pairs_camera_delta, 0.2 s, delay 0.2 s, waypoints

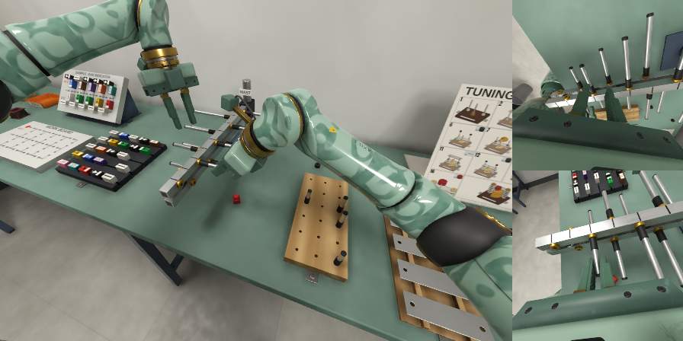R -85 -5 430, -65 37 66, 34 -64 69, 9. L -177 -123 467, 16 84 52, 75 -45 48, 28. Base. Head 17 43. Camera 432, 0 -73 -68

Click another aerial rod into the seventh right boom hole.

R: position x=+1 y=+0 z=+0 rotation rx=+0.0 ry=-0.4 rz=+0.3 grip=+19 | L: position x=+0 y=+0 z=+1 | base forward=+0 left=+0 turn_left=-0.1
